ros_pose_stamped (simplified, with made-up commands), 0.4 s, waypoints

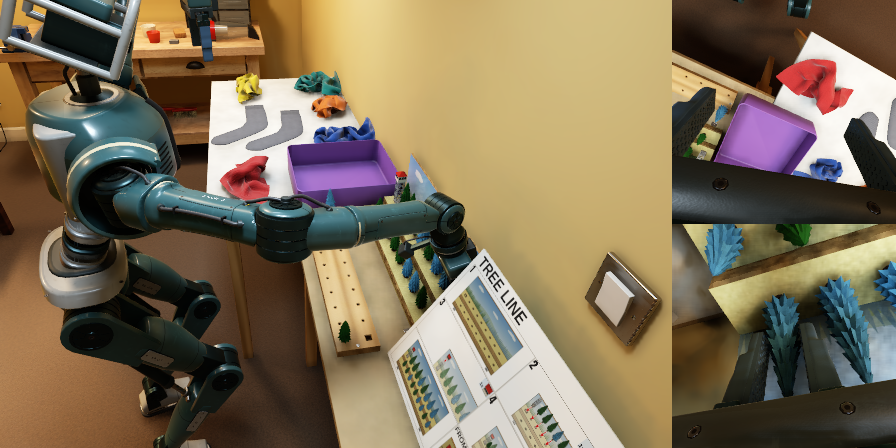R 622 -483 89, 33 -10 -94, 28 96 0, 28. L 269 103 446, 0 0 -100, 0 100 0, 110. Base. Camera 86 -974 758, 35 71 -61, 90 -42 3
right_pose: {position: {x: 0.6223, y: -0.4826, z: 0.0891}, orientation: {x: 0.141, y: 0.975, z: -0.025, w: 0.171}}
right_gripper: {position: 0.0279}
left_pose: {position: {x: 0.2692, y: 0.1034, z: 0.4455}, orientation: {x: 0.001, y: -1.000, z: 0.001, w: 0.000}}
left_gripper: {position: 0.1100}
base: {forward: 0.0000, left: 0.0000, turn_left: 0.000}

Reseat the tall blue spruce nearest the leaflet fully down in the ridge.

right_pose: {position: {x: 0.6199, y: -0.4806, z: 0.1105}, orientation: {x: 0.125, y: 0.972, z: -0.030, w: 0.196}}
right_gripper: {position: 0.0252}
base: {forward: -0.0001, left: -0.0001, turn_left: 0.000}
